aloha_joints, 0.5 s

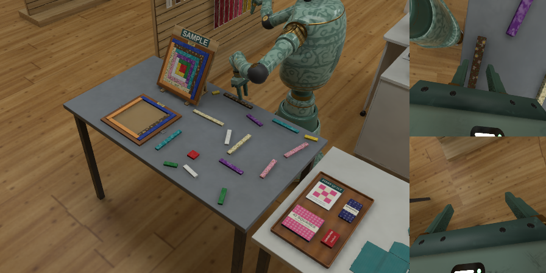R joints 60 -5 56 100 96 129 91, 492 -516 154, 33 -19 -93, -43 -90 3, 110. L joints 57 81 -79 134 108 -104 70, 254 350 58, -25 7 -97, 29 96 0, 38. Torso joints 334. Base. Camera -303 1996 1313, 32 -67 -67, -90 -43 0
[0.998, 1.413, -1.372, 2.331, 1.878, -1.816, 1.219, 0.35, 1.050, -0.091, 0.974, 1.739, 1.675, 2.252, 1.597, 1.00, 0.334, 0.000, 0.000, 0.000]

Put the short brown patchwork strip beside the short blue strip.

[0.959, 1.393, -1.388, 2.301, 1.812, -1.768, 1.196, 0.35, 1.050, -0.091, 0.974, 1.740, 1.674, 2.252, 1.597, 1.00, 0.334, 0.000, 0.000, 0.000]
